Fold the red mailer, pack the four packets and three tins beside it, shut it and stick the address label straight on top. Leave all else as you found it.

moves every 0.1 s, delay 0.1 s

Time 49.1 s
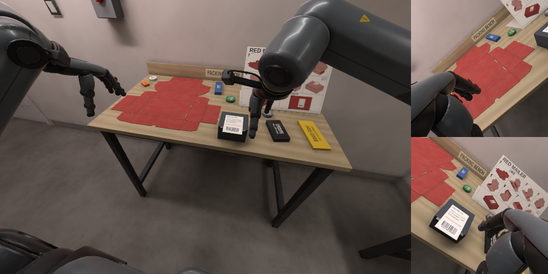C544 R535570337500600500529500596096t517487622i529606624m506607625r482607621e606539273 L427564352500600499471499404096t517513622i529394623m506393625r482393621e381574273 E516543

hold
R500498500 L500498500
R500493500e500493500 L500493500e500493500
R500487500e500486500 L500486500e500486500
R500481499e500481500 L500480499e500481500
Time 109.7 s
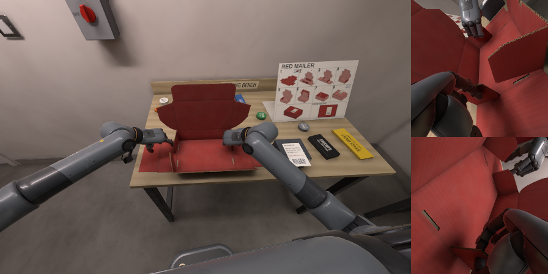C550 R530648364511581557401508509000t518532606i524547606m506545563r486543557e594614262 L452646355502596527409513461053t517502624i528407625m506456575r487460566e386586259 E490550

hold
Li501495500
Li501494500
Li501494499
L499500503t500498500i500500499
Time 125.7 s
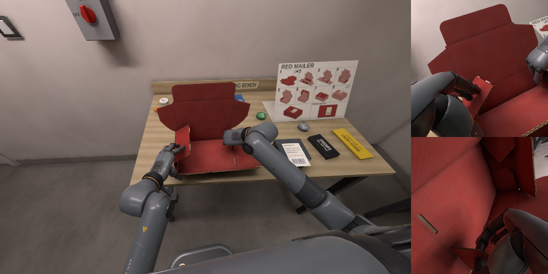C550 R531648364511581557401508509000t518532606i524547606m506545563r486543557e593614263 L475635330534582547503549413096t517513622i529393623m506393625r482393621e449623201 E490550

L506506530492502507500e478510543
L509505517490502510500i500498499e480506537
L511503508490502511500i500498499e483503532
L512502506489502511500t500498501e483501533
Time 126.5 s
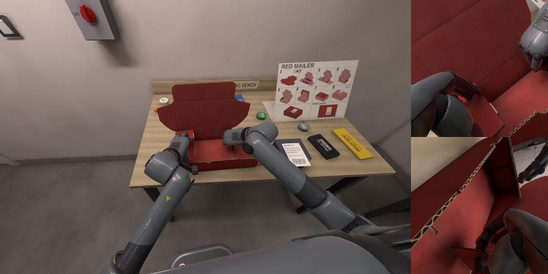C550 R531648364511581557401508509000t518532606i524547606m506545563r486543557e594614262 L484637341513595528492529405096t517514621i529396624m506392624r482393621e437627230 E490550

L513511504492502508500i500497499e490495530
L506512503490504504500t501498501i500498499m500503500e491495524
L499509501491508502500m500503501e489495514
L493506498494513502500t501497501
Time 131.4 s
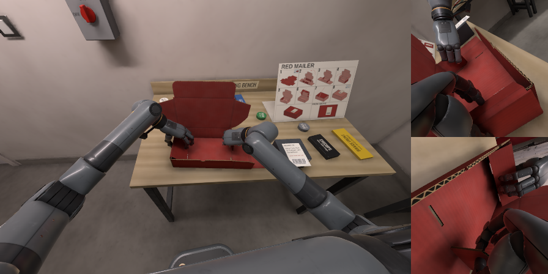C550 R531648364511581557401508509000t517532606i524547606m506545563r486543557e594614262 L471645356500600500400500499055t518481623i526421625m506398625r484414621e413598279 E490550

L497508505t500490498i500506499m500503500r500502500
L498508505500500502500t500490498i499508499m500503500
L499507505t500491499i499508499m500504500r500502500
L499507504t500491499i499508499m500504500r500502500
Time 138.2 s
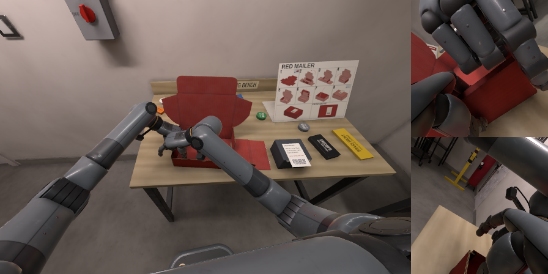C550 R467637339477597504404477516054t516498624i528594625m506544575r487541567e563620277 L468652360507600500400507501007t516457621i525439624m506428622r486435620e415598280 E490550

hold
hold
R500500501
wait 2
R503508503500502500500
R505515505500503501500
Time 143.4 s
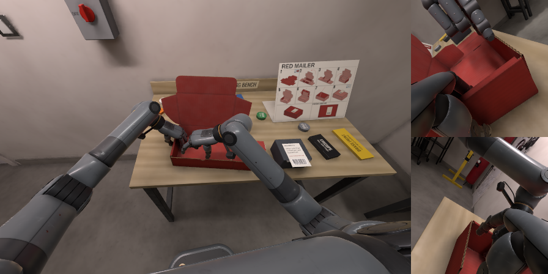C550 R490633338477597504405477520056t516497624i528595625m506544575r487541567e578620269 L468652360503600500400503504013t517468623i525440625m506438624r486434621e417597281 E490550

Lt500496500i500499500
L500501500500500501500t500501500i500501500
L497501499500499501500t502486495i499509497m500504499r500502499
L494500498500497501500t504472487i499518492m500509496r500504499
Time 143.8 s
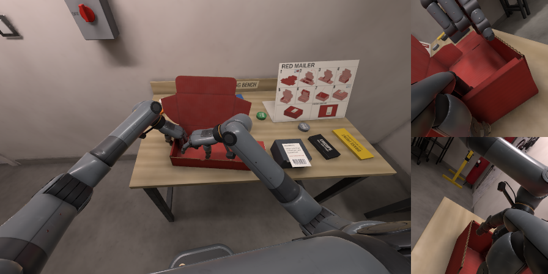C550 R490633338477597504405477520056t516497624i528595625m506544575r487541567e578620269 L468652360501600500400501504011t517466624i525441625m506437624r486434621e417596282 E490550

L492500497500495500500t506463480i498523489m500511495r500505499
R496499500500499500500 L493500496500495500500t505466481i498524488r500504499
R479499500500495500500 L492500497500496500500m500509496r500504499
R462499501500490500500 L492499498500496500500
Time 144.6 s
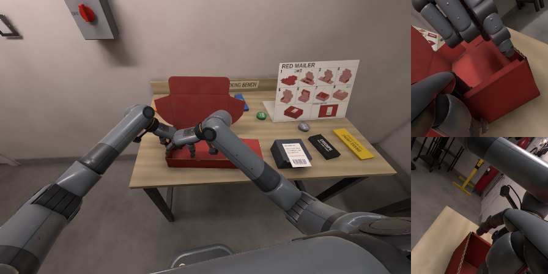C550 R473634338477597501403477508056t516497624i528595625m506544575r487541567e568618279 L462653358500600500400500492003t516461622i524443624m506440623r486437620e411599275 E490550

R482508498501500501500
R494503500
hold
hold
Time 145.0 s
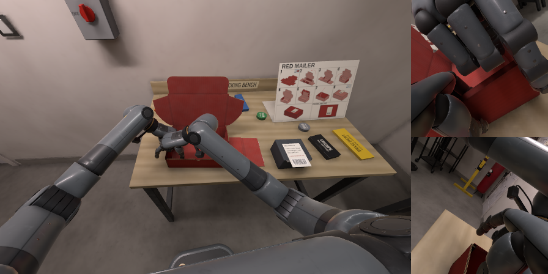C550 R464637337477597501403477506056t516497624i528595625m506544575r487541567e562618281 L461652358500600500400500491003t516461622i524443624m506440623r486438620e411599275 E490550

L500500500
hold
R499504500500502500500e496503495
R495510501500506500500
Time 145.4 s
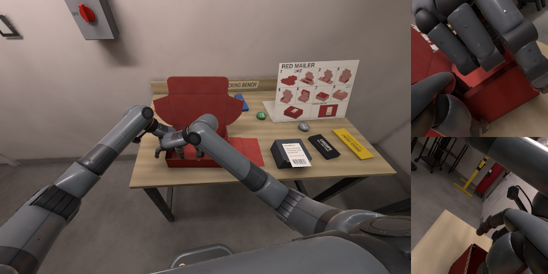C550 R464637337476597501403476507056t516497624i528595625m506544575r487541567e562618281 L461652358500600500400500491003t516461622i524443624m506440623r486438620e411599275 E490550

R494514501500507500500
R498513500
R501512500
R502512500t501500499
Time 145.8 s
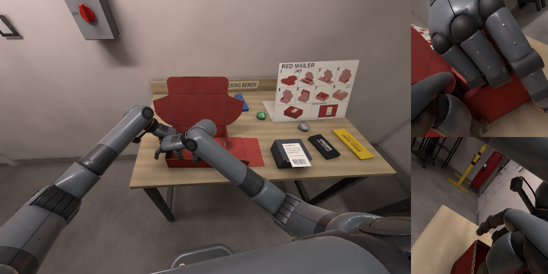C550 R462642338476597503404476513056t516497624i528595625m506544575r487541567e560620277 L462653358500600500400500491003t516461622i524443624m506440623r486438620e411599276 E490550

R503514499t502500499
Rt502499499
hold
hold
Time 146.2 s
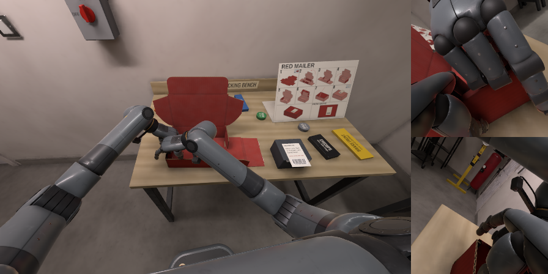C550 R462643339475597504404475513055t516498623i528595625m506545572r487541567e560620277 L461653358500600500400500491003t516461622i524443624m506440623r486438620e411599276 E490550

Rt502498500m500498504 Lt506474488i498518492m500507497
R503514499 Lt502491497i499506498m500502499r500501500
Rt502498500 Lt500501500i500499500m500499500r500499500
R503515499 Lt500501500i500499500m500499500r500499500
Rm500499504 Lt500501500i500499500m500498500r500498500
R503516499 Lt500501500i500498500m500498500r500497500
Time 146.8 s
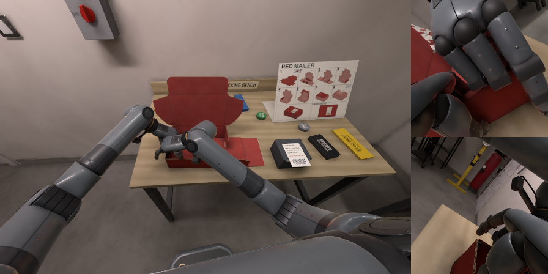C550 R462643339475597504404475513056t517497623i528595625m506544573r487541567e560620277 L461653358500600500400500491008t515464622i525441625m506438624r486436620e411599276 E490550

Rm500499505 Lt500507500i501494500m500494500r499494500
Rt502498501 Lt501512501i501491500m500492501r499493500
R503516499 Lt501510501m500495501r500495500
Rm500498506 Lm500499501r500499500
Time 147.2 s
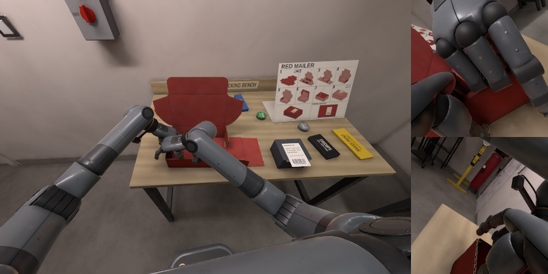C550 R462643339475597504404475513057t517496623i528595625m506544573r487541567e560620278 L461652358500600500400500491020t516470623i525435625m506433624r485431620e411599276 E490550

Rt502501500 Lr500502500
Rt502502500
Rt502503500
hold
L499501501m500499500
hold
Rt502500500
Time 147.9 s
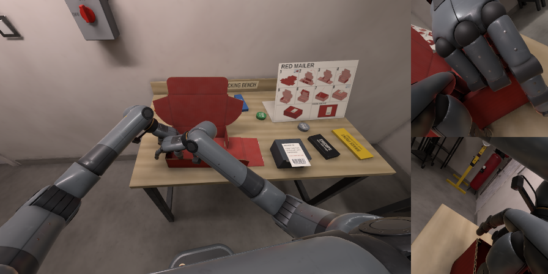C550 R462643339475597505404474513055t517497624i528595625m506543574r487541567e560620277 L461652358500600500400500491028t516476623i526431625m506431625r485431620e411599276 E490550

hold
Rm500500505
hold
hold
R502518499t502499500
hold
hold
L499501502
hold
hold
R503519499
R503520499
hold
Rt501499500m500500505
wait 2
R504508499
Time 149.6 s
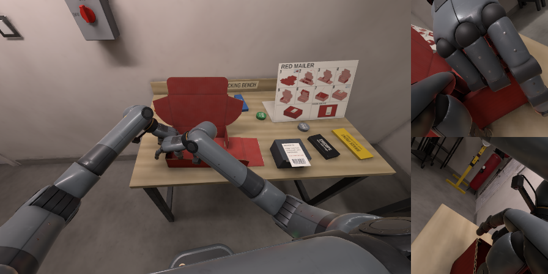C550 R462643339474597505404474513056t517497624i528595625m506543574r487541567e560621277 L461652358500600500400500491028t516476623i526431625m506431625r485431620e410599276 E490550

R505497499
R504487500
R506478500m500499502
R521479499500501500500t499500500m500500497
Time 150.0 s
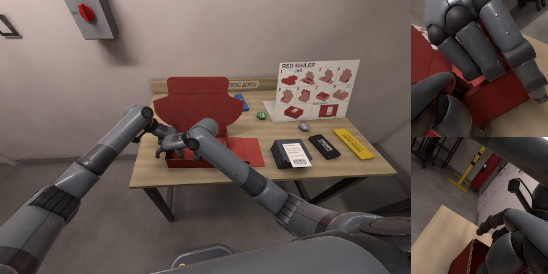C550 R464640338476597503404476513056t518497624i528595625m506543579r487541567e562620277 L461652358500600500400500491028t516476623i526431625m506431625r485431620e411599275 E490550

R536486500m500501496
R546491500e528499487
R547494500e527499486
R530497500
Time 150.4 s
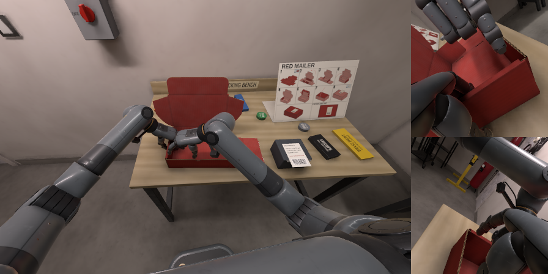C550 R479633338476597503404476514056t517497624i528595625m506544575r487541567e570620275 L461652358500600500400500491028t516476623i526431625m506431625r485431620e411599275 E490550

hold
R500500500
hold
hold
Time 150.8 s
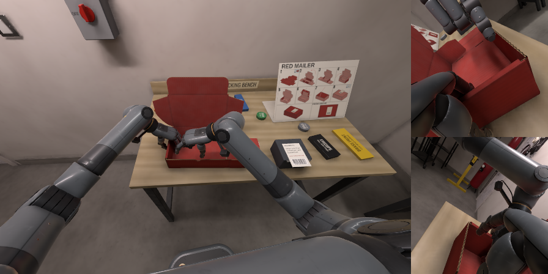C550 R485632338476597503404476514056t517497624i528595625m506544575r487541567e575619272 L461652358500600500400500491028t516476623i526431625m506431625r485431620e411599275 E490550

hold
R523497497501507502500t500502500i500498500 L501501499500501502500
R546494494502513504500t500510501i499490501m500500498r500500498 L501503499500502504500
R556494492502516506500t500503500i500497500m500500499r500499500e528502449 L503502499500502505500
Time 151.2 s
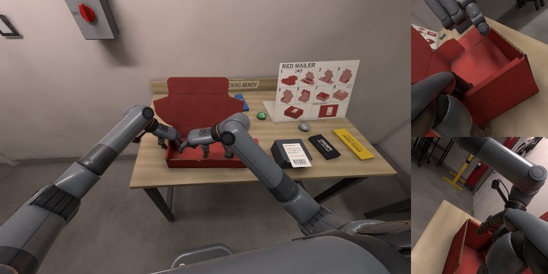C550 R491632337475597505406474521054t517498624i528594625m506544575r487541567e577620269 L461653357499600500400498492028t516476623i526431625m506431625r485431620e411599275 E490550

R556494492502516506500t500499500i500502500e522500447 L503502499500502505500
R555494493502516505500m500500501r500500501e518497448 L501503499500503505500
R554494494502516504500e514494449 L500504500500503504500
R554494493502516505500e509493449 L500506500499502505500
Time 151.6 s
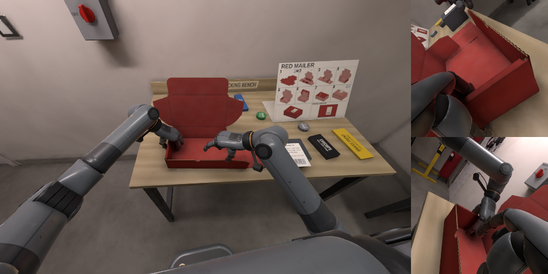C550 R515628335469594516416465541053t517499624i528594625m506544575r487540567e587620247 L462653358491600500400491496028t516476623i526431625m506431625r485431620e412598277 E490550

R550494494502515505500e504492454 L500507499499502505500
R531497497501509503500
R511500500
L497507499500500501500
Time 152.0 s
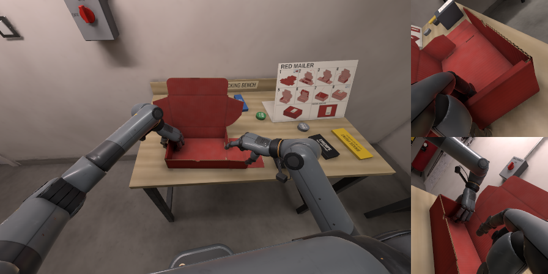C550 R531626333467591523426459554054t517499624i528594625m506544575r487540567e589617229 L462654358487599500401487498027t516476623i525433624m506431624r485431620e413597280 E490550

Li500497501
Li500497501
Li500497501
Li500496501
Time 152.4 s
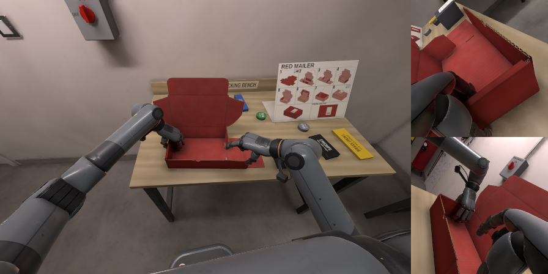C550 R531626333467592523426460554054t517499624i528594625m506544575r487540567e590617229 L463653358487599500401487498027t516476623i525433624m506431625r485431620e413597279 E490550

R498500502
R497500502
Li500495501
hold
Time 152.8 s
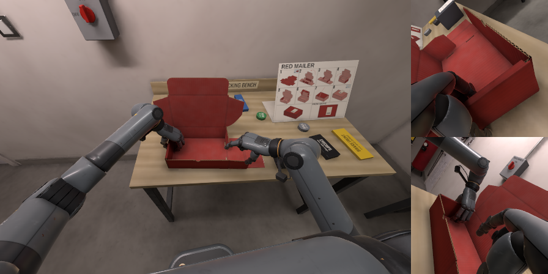C550 R531626333467592523426460554054t517499624i528594625m506544575r487540567e590617230 L463653358487599500401487498028t516476623i525432624m506431625r485431620e413597279 E490550

hold
R500514503 L497509499i500495502
R500528505 L497511499
R499531507
R499526512500499499500 Li501494502
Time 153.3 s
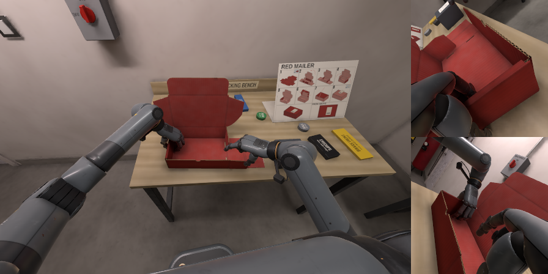C550 R531632334467592523426460554054t517499624i528594625m506544575r487540567e589617229 L463654358488599501401488498027t516476623i525433624m506431625r485431620e413597280 E490550

R497516521500496499500 Li501493502
R496506530499494499500
R491500532499492499500e500504544 Li501492501
R485499530499491498500
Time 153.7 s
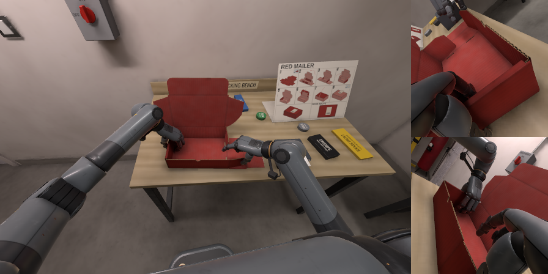C550 R530639342467592521423461550054t518498624i528594625m506544575r487540567e589618238 L463653359488599501401488498027t516476623i525433625m506431625r485431620e413597280 E490550

R478499525499490498500t499500499 Li501491501
R473500520499490498500
R469500513499490498500t498501500 Li501491502m500501500
R468501506499491499500 L497511499i501491502
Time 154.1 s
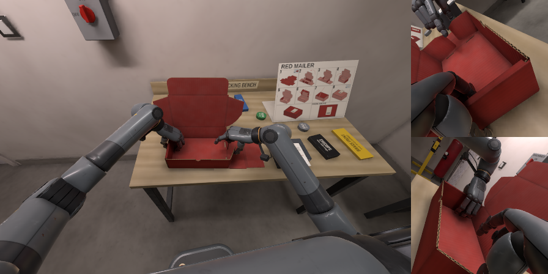C550 R522639352467593515415464539055t517497623i528594625m506544575r487540567e588618256 L462653358488599501401488498028t516476623i525433624m506430625r485431620e413597280 E490550

R468501498500491499500t499503500 Li501490502
R469501492500491498500t500503500
R472502486499491498500
R475502481499492499500t501502501 Li501490502
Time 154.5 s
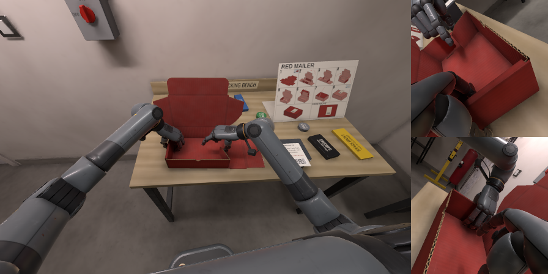C550 R508639351467594509410466526054t516498623i528594625m506544575r487540567e584618265 L462653358488599500401488498027t516476623i525432624m506431625r485431620e413597280 E490550

R480503476499496499500 Li501489502
R484503475499499499500e497506485
R491502484e497504488
R497499496t501501500
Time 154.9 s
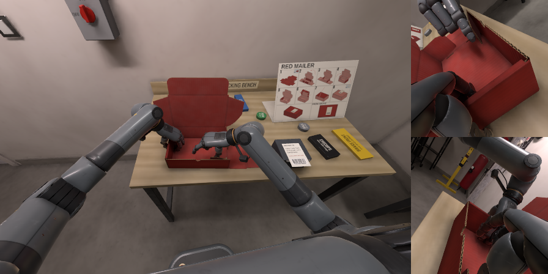C550 R499640341469595506407468520053t516499624i528594625m506544575r487540567e583620263 L462653358488599500401488498027t516476623i525432624m506431625r485431620e413597280 E490550

R501489506500500500500t502501500 Li501489502
R504477512
R506471515500500500500t502500500 Li501488503
R506473515500500501500
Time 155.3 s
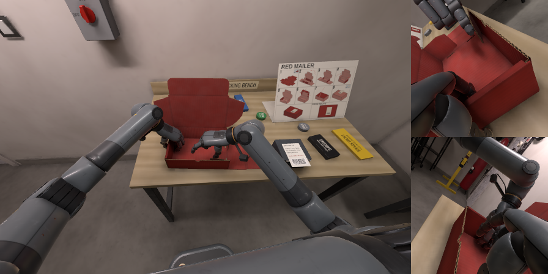C550 R500635342469595506407468520052t517500624i528594625m506544575r487540567e583619264 L462654358488599500401488498028t516476623i525432624m506431625r485431620e413597280 E490550

R504484510t500499500
hold
Rt499499500
R499501502 Li501487501
